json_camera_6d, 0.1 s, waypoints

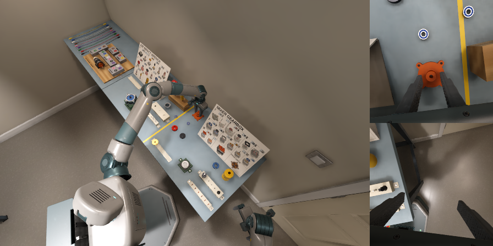R 294 512 868, 1 49 87, 34 82 -46, 128. L 106 -78 1339, 1 49 87, -64 -66 38, 42. Base. Camera 1173, -1 -49 -87
{"right": {"position": [0.294, 0.512, 0.868], "rotation": [0.940, -0.304, 0.156, 0.342, 0.818, -0.462], "gripper": 0.128}, "left": {"position": [0.106, -0.078, 1.339], "rotation": [-0.765, 0.563, -0.314, -0.644, -0.663, 0.382], "gripper": 0.042}, "base": [0.000, 0.000, 0.000]}

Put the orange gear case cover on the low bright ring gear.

{"right": {"position": [0.294, 0.512, 0.868], "rotation": [0.940, -0.301, 0.162, 0.342, 0.817, -0.465], "gripper": 0.128}, "left": {"position": [0.107, -0.068, 1.358], "rotation": [-0.765, 0.564, -0.311, -0.644, -0.661, 0.385], "gripper": 0.042}, "base": [0.000, 0.000, -0.001]}
